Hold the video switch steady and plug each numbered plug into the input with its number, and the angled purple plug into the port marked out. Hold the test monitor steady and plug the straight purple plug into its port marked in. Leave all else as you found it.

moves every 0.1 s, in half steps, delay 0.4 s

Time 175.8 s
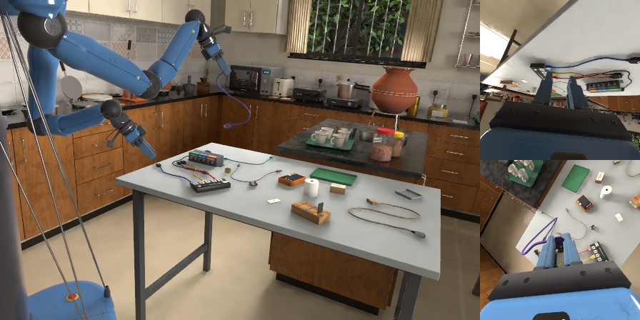C517 R494529631553578532529519406019e429539566 L427611595562577517473500596031e316588601

B511456533
B509462528
R498500503 B507469523
B505477517
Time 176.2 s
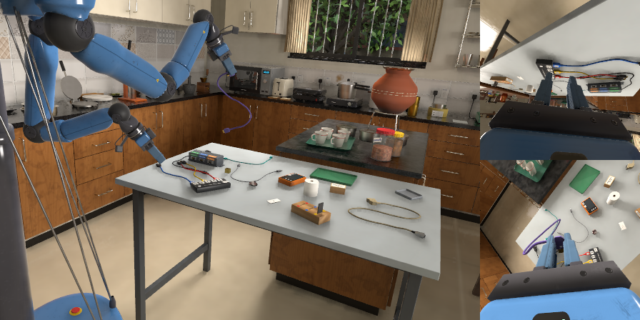C517 R499529630548579539541519411019e443539558 L438611586559577525461500592031e326588577

B504484511
B502492506
B502497502
B505497501
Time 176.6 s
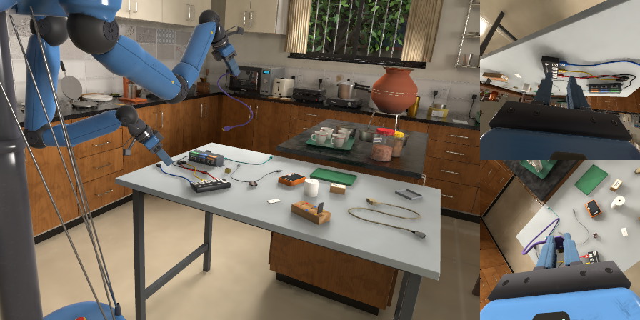C517 R502529631544579543549519415019e452539554 L445611581556577531453500588031e334588563

B511494502
B517491503
B523488504
B528486505
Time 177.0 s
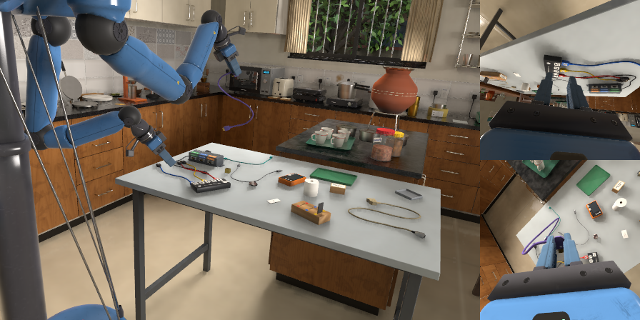C517 R503529631543579544551519416019e455539553 L447611580556577532451500587031e337588559

B531484506
B533483507
B534483507
B533483507
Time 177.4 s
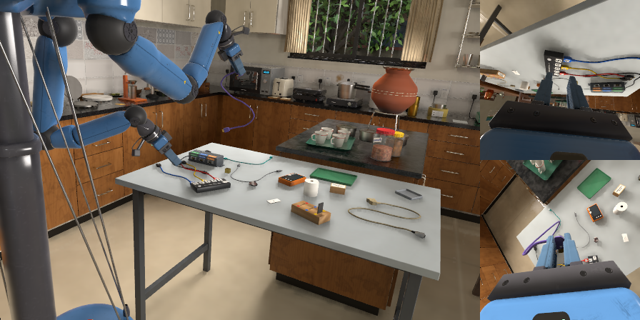C517 R508529634543578545552519417019e463539555 L453611583556577532450500586031e344588560

B532483507
B530484506
B527486505
B523488504
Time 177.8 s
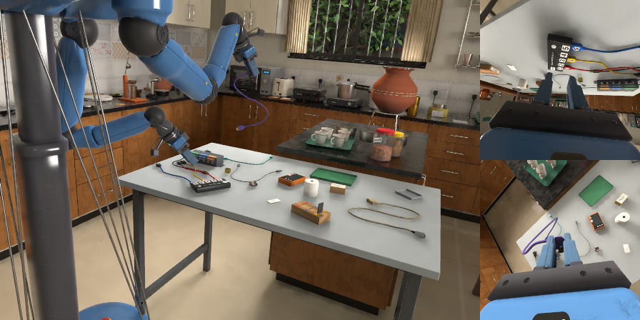C517 R522529641542579545553519418019e478539561 L468611589555577533448500585031e359588564

B518491504
B512494503
B506497501
hold
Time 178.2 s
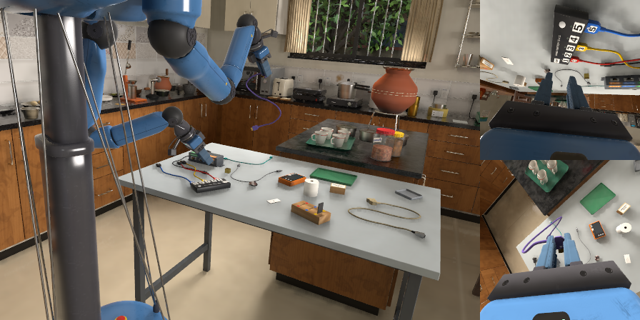C517 R535529647541579546555519419019e491539566 L482611594554577534446500584031e373588567

hold
hold
hold
hold
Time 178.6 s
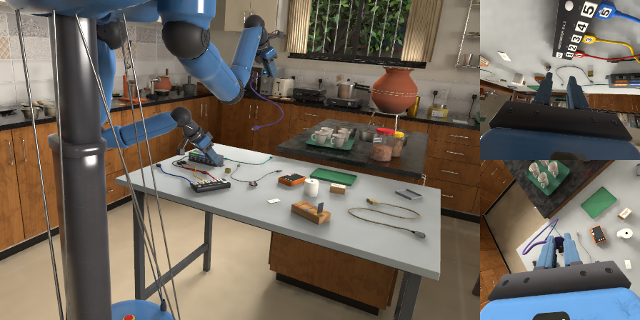C517 R540529650541579546556519419019e497539569 L487611596554577535446500584031e379588568

hold
hold
hold
hold
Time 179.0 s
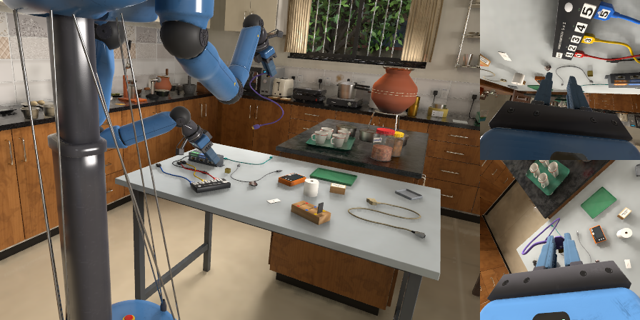C517 R539529649541578547556519419019e497539568 L487611596554577535446500584031e379588568

hold
hold
hold
hold
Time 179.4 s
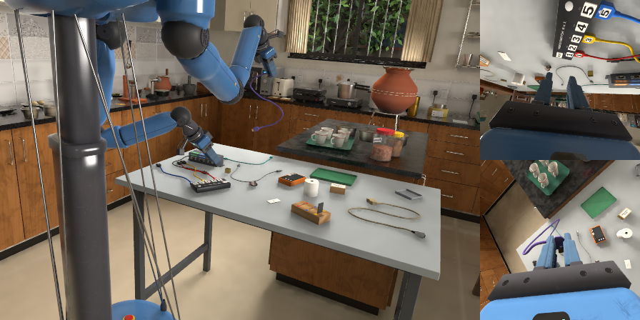C517 R540529650541579546556519419019e497539568 L487611596554577535446500584031e379588568

hold
hold
hold
hold
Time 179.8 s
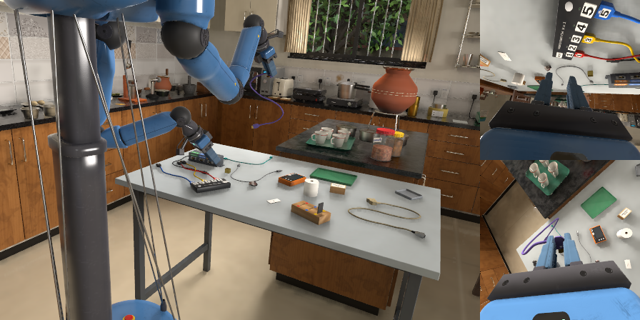C517 R540529650541579546556519419019e497539568 L487611596554577535446500584031e379588568

hold
hold
hold
hold
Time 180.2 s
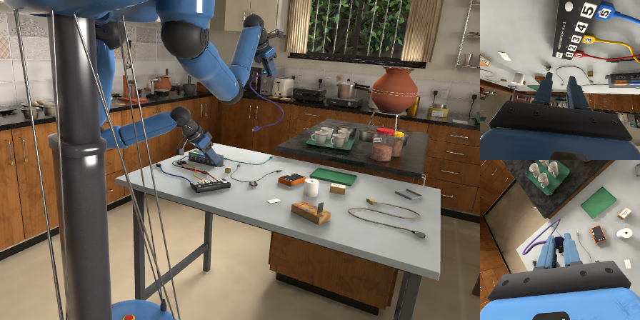C517 R540529649541578546556519419019e497539568 L487611596554577535446500584031e379588568

hold
hold
hold
hold
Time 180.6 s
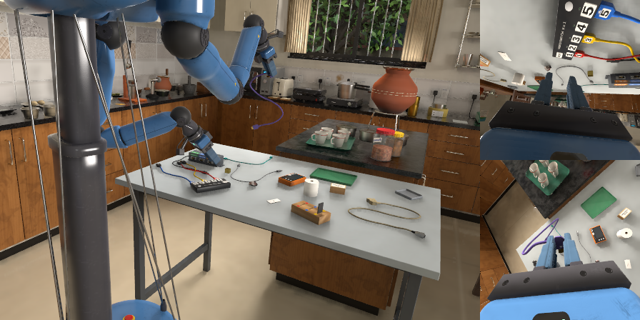C517 R540529650541579546556519419019e497539568 L487611596554577535446500584031e379588568

hold
hold
hold
hold
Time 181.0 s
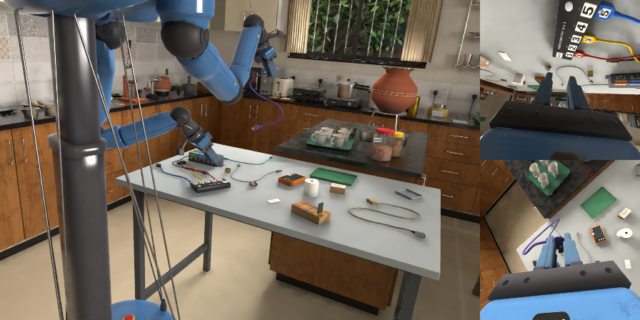C517 R540529650541579546556519419019e497539568 L487611596554577535446500584031e379588568

hold
hold
hold
hold
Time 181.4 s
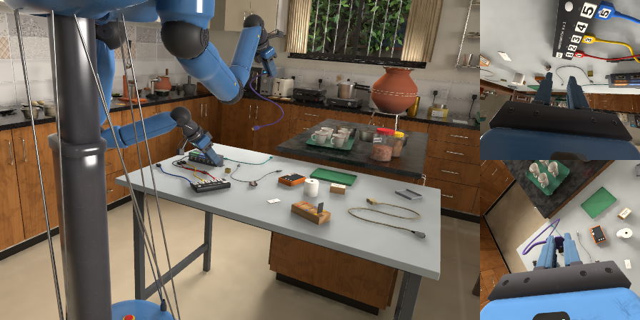C517 R540529649541579546556519419019e497539568 L487611596554577535446500584031e379588568

hold
hold
hold
hold
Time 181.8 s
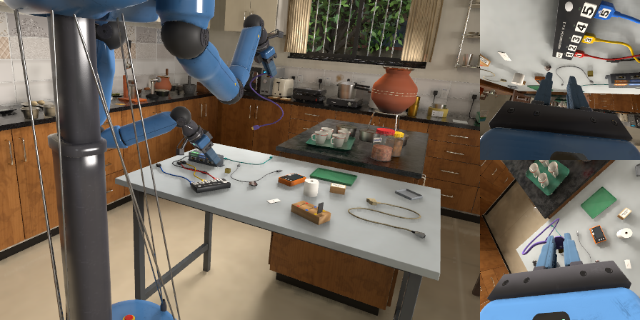C517 R540529650541579546556519419019e497539568 L487611596554577535446500584031e379588568

hold
R501518491493500503500 L501516498500500500495
R500540481487500506500 L502534497500500500486
R495564471481502507500 L501548494
R487582464478502510500 L502558492500502500481
R475590464482500510500 L502550492
R466590467487500506500 L500534496
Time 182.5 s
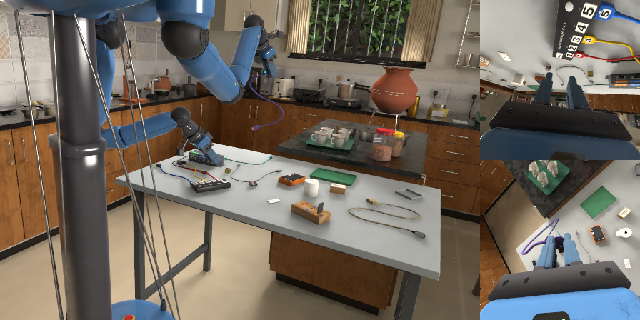C517 R540531649540580545556518419019e497539568 L487613596554577535446500584031e378588568

R458588469491500504500 L499518497
R454586472493500503500
R453586473494500501500
R454586472493500503500
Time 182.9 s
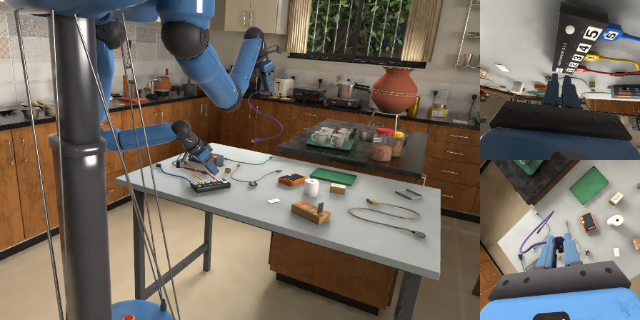C517 R537548642535588533554510416019e496547564 L488624595554577534446500584012e377587568

R454586472495500504500
R454586472495500504500
R454588472493500503500
R453586473493500503500
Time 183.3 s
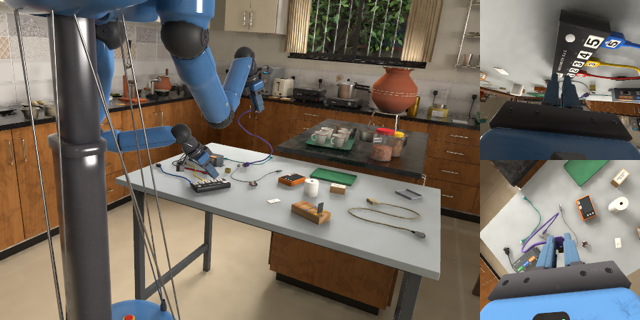C517 R527568635533590527554506416019e489560556 L488626594554577534446500584012e376587568

R455586474496500502500
R457586471496500502500
R468584468494500501500
R480580467496500502500
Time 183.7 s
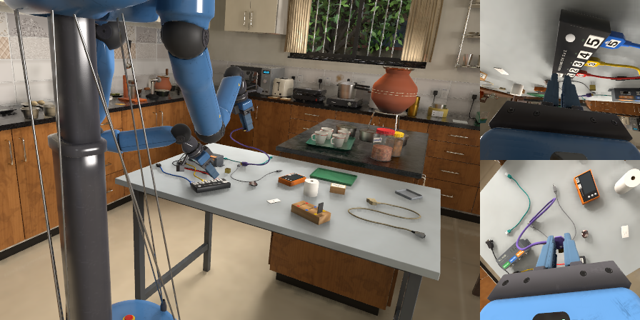C517 R517587629531592523554503416019e483570546 L488626594554577534446500584012e376587568

R494572464
R507566462499500502500
R516562463
R518560464
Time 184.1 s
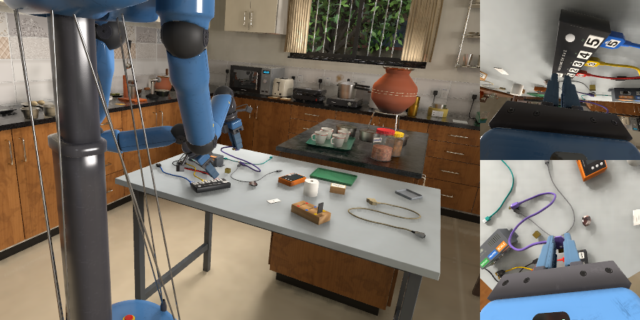C517 R508607623530594519553500416019e478577537 L488626594554577534446500584012e377587568

R513548471
R511534479
R506516487
hold
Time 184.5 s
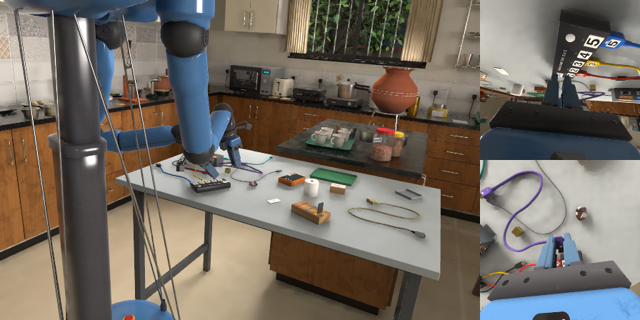C517 R509622615528594518553500415019e477582527 L488626594554577534446500584012e377587568

R500500500
hold
hold
hold
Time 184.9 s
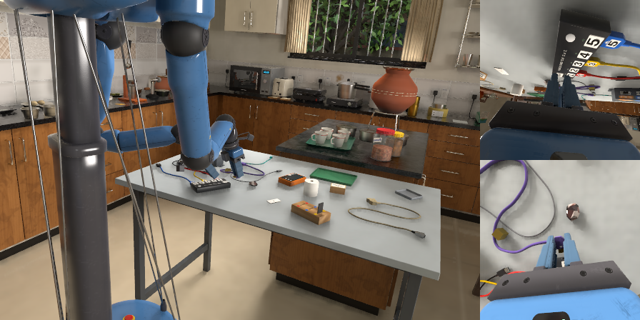C517 R511630609528594518553500415019e477584521 L488626594554577534446500584012e377587568

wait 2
R497506498 L500514500
R493516496501502498500 L500528500501502498500
R491520495 L497530501
R491518495 L496526500500502500500
R491518495 L496522500
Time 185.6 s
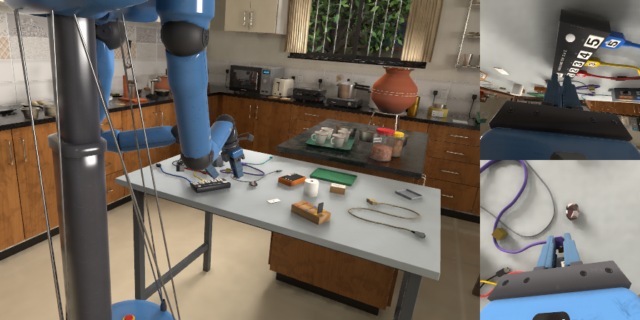C517 R511630610528594518553500416019e477584521 L488626594554577534446500584012e377587568

R493516493 L496518500
R496510495 L496526500
L494534499
hold
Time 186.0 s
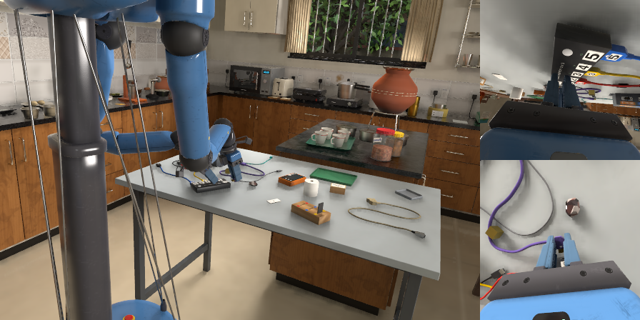C517 R509634609529594518553500415019e476585520 L487633594555576534448500585012e376587568

L494536499
hold
hold
hold
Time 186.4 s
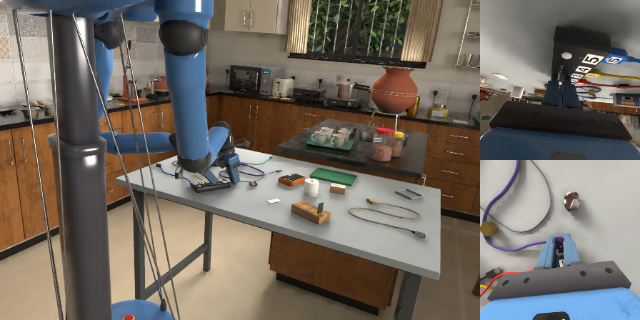C517 R508636607529594518553500415019e476585519 L487633594557574535448500585012e375586568

hold
R505502503
R506502506
hold
R503500502
hold
